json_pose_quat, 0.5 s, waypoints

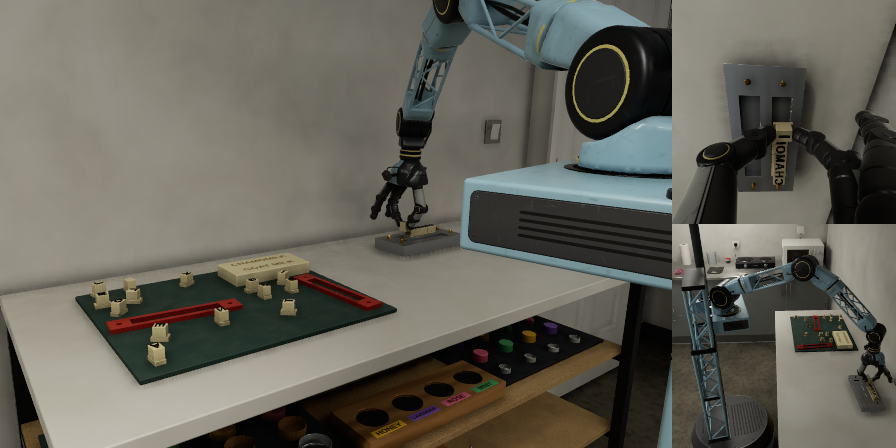R 740 -513 78, 5 -1 -100, 98 -18 5, 18, tips 0 -22 175, 30 100 174, 0 19 178, -30 100 174. Base. Camera -106 765 395, 64 -74 -21, -75 -66 2
{"arm": {"position": [0.740, -0.513, 0.078], "rotation": [0.020, 0.769, 0.639, 0.015], "gripper": 0.018, "thumb": [0.000, -0.022, 0.175], "index": [0.030, 0.100, 0.174], "middle": [0.000, 0.019, 0.178], "ring": [-0.030, 0.100, 0.174]}, "base": [0.000, 0.000, 0.000]}

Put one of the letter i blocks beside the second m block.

{"arm": {"position": [0.740, -0.513, 0.070], "rotation": [0.021, 0.769, 0.639, 0.015], "gripper": 0.003, "thumb": [0.000, -0.017, 0.174], "middle": [0.000, 0.012, 0.176]}}
